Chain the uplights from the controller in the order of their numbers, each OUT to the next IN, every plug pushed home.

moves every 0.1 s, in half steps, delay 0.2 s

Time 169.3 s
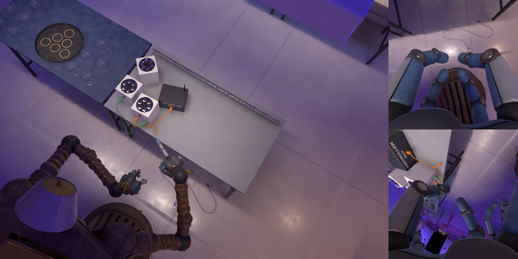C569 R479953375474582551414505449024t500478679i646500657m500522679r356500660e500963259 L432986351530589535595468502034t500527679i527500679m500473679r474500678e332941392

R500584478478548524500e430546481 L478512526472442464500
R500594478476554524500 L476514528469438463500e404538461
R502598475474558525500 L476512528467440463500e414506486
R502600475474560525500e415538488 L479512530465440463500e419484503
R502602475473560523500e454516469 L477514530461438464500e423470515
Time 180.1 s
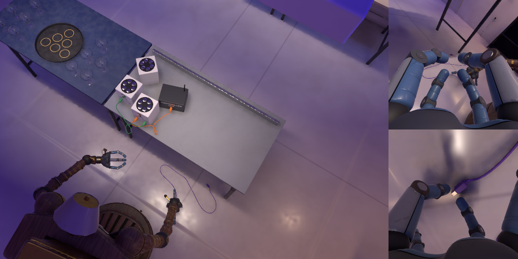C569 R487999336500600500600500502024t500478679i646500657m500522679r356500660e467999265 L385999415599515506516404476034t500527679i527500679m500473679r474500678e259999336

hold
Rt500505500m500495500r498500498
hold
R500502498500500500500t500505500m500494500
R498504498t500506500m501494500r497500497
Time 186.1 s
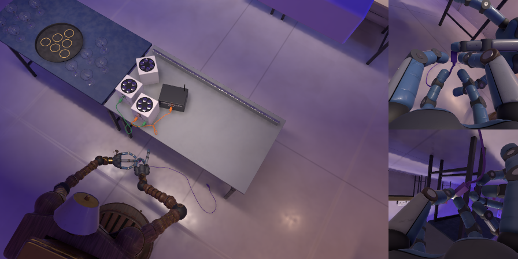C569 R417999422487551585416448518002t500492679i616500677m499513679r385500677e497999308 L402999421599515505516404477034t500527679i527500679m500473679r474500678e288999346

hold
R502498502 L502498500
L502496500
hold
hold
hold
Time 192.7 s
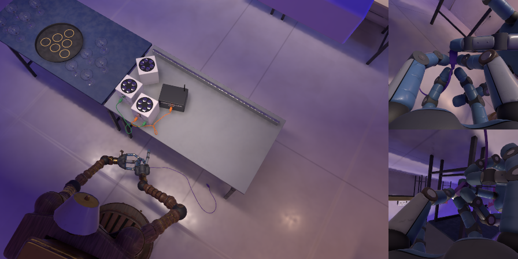C569 R418999422487551585416448518002t500492679i616500677m500513679r385500677e497999308 L411999420599510499510402481017t500522677i522499677m500485674r485500674e305999350

Lt500494497i490501495m500504498r504500498
Lt500493497i489501495m500505498r505500498
Rm499478486 Lt500493496i488501494m500505497r505500497
Lt500492496i487501494m500505497r504500498
hold
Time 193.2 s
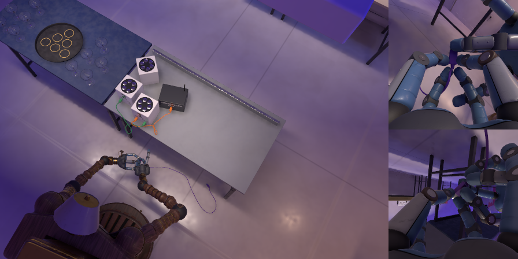C569 R418999422487551585416448518002t500492679i616500677m500513679r385500677e497999308 L411999420599510499510402481014t500521677i521498677m500487674r487500673e305999351

hold
Rt500507496m499488494
Rt500499500m500499500
Rm500501500
Rt500499499m500501499
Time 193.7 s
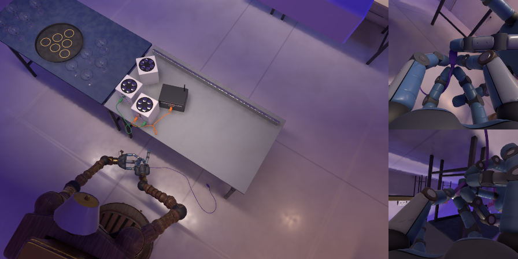C569 R418999422487551585416448518003t500491679i616500677m499514680r385500677e497999308 L411999420599510499510402480014t500520677i521498678m500487674r488500673e305999350

Rt500499499m500502499
Rt500497499i502500499m500503499r498500499
Rt500490500i513500493m500508500r487500493
Rt500490500i517500491m500507500r483500491
Ri517500490m500504500r479500487
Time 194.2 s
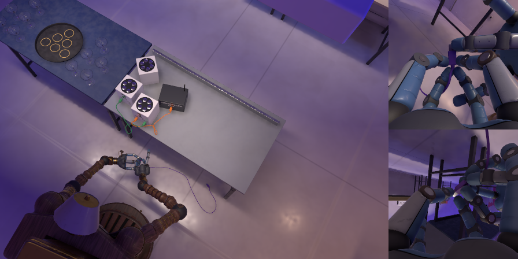C569 R418999422487551585416448518009t500487678i617500676m500516679r384500676e497999308 L411999420599510499510402481013t500520677i520496677m499487674r488500673e305999351

Ri516500489
R501496494i513500490r489500492
R503490483i510500492r493500495e512492496
R504484475e517490493
R503480471r496500497
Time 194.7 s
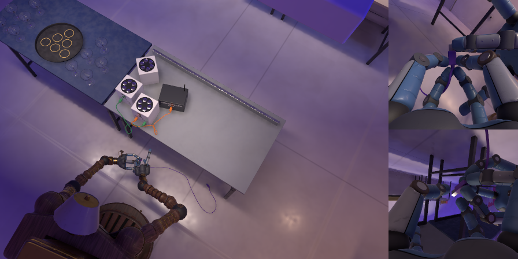C569 R418999421487551585416448518024t500478678i642500661m500522679r360500662e498999307 L411999420599510499510402481013t500520677i520496677m499487674r488500673e305999351

R501482469i501500499r497500498
R504484475
R501490484
R501494494
hold
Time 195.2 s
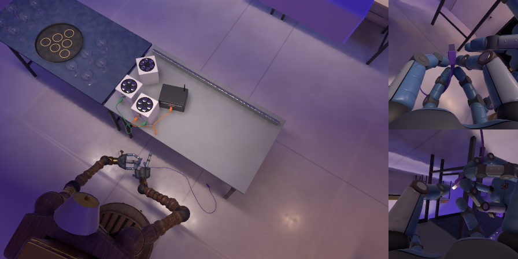C569 R419999414487551585416448518024t500478678i646500658m500522679r354500657e503999303 L411999420599510499510402481013t500520677i520496677m499487674r488500673e305999351

hold
hold
R503486479
R505476459 L501496496
R512472451 L503486491503498504500
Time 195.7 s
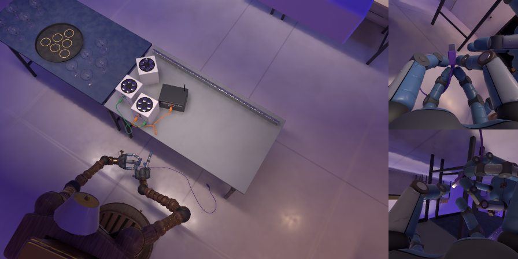C569 R419999412487551585416448518024t500478678i646500658m500522679r354500658e504999302 L411999420599510499510402481013t500520677i520496677m499487674r488500673e305999350

R516474453 L504474487505496507500
R520476452498502498500e531476481 L504466487508496509500
R522480460 L506466485508496509500e476516443
R525486469496502499500 L506466487508494509500e484516440
R528490473496502499500 L508464487508494509500
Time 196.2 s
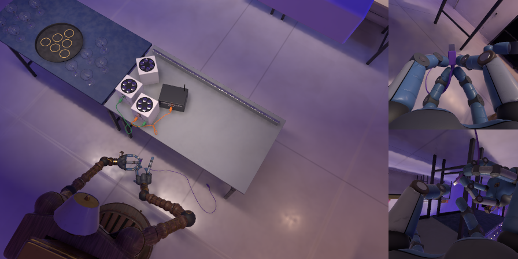C569 R424999400488552585416449519024t500478678i646500658m500522679r354500658e513999295 L412999417599517502517404477013t500520677i520496677m499487674r488500673e298999338

R528490475497502496500 L506462487508494509500
R528490475495502497500 L508464485505494507500
R537490467495502497500 L509456480508494511500
R552486459493504497500 L512438474513492516500
R561484453491504495500e538454473 L513428467515488518500
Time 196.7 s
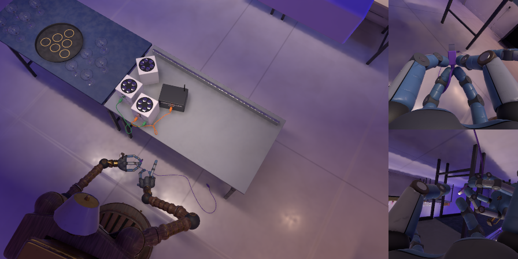C569 R434999392491556583415452523024t500478678i646500658m500522679r354500658e520999290 L415999413596526510528408472013t500520677i520496677m499487674r488500673e289999328

R554486459493504495500e533456480 L513436469513490514500
R542490471495504497500 L510450476510492511500
R536492474496504499500 L509458480510494509500
R534492474495502497500 L509458480510494509500e485494496
R536490472495502497500 L511456480510492509500e505510469
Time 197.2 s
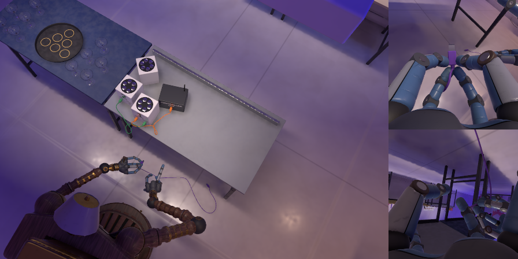C569 R448999382496561579415456529024t500478678i646500658m500522679r354500658e529999283 L418999407590537522543417465013t500520677i520496677m498487674r488500673e272999331

R543488466493504497500 L512446478510492511500e526528437
R554486459493504495500 L518436475512492512500e540534426
R561484453491504495500 L522430474513490514500e545530440
R570484446491506495500e525458431 L530420471514488514500e538520473
R581482440491506493500e520468399 L535412468514490514500e534512507
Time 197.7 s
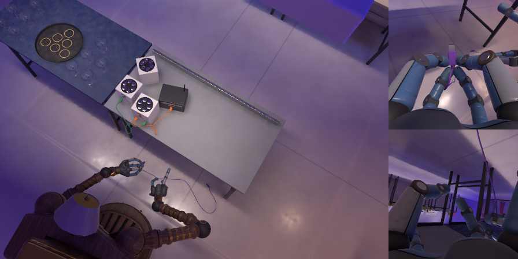C569 R462999372500565576414461534024t500478678i646500658m500522679r354500658e535999276 L422999401583544533555426461013t500520677i520496677m498487674r488500673e278999317

R584480435489506494500e517462396 L541408465512492512500e535510529
R585478437489508494500e513454409 L543408466512494508500e543508541
R581480438489508494500e509450419 L546412470509496505500e560512531
R579480438491506493500e506446428 L548414474507498503500e584522502
R583480437490506491500e503442435 L552414473e604526479
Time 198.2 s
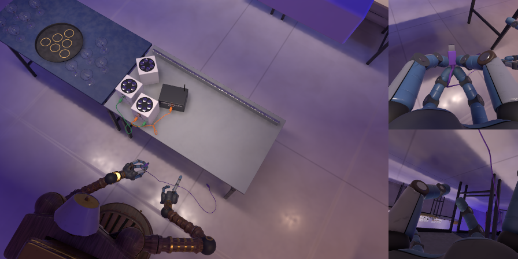C569 R485999355509572568415470543024t500478678i646500658m500522679r354500658e541991250 L433999393576548544564436458013t500520677i520496677m498487674r488500673e289999323

R583480437488508492500e502438441 L557416474504502497500e616526464
R579480440491508493500e500438449 L555420479e622520451
R574482443491506493500e499440456 L551424479503502495500e625512445
R570484446491506493500e496446462 L547428480e625504436
R563484453493506495500e495450468 L544436483502502498500e626494428
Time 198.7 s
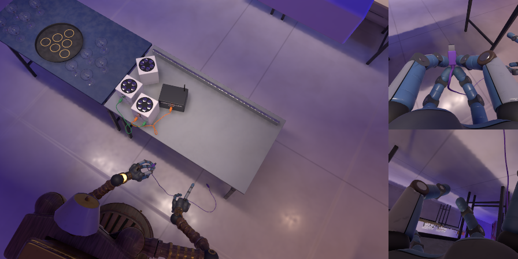C569 R509999339518577561416480550024t500478678i646500658m500522679r354500658e541975233 L449999387577545544563437455013t500520677i520496677m498487674r488500673e321999314

R561484453493504495500e493454473 L542438483502502498500
R565482451491506493500e493452471 L545436478501502496500
R568482446491506493500 L548428482503502495500
R575480441492506491500 L551422479
R581482438490508491500 L553418477501502496500e620450453
